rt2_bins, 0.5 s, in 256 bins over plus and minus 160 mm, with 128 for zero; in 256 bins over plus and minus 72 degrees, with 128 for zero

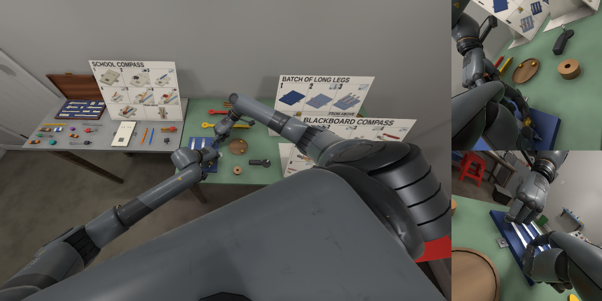R 516 -180 21, -2 15 -99, -12 98 15, 0, tips 35 77 94, 30 110 121, 6 40 65, -13 37 60. L 412 -81 21, 0 1 -100, -47 88 0, 2, tips 17 -32 107, 25 -58 108, 6 -44 69, -13 -41 61. Base. Head -24 61. Camera 108 -26 696, 44 -19 -88, -40 -92 0

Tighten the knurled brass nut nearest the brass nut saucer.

0 128 128 128 128 128 128 254 128 128 128 128 128 128 128 128 128 128 128 128 127 125 127 128 129 56 255 128 127 128 128 128 128 128 128 124 128 127 126 128 128 128 128 128
